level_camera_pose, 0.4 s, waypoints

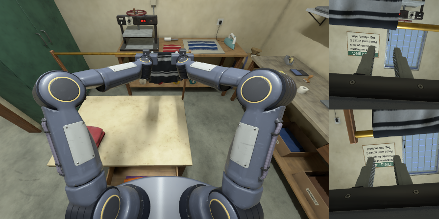R 90 333 698, 0 17 99, -100 0 0, 31. L -91 335 700, 0 17 98, -100 -1 0, 30. Base. Head 0 50. Camera 1600, 0 77 64, 100 0 0
R522583425500517599400500500031 L477584425500517598400499500030 B500500500 E500500

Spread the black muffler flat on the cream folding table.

R521586445500517599400500500031 L478586445500517598400500500030
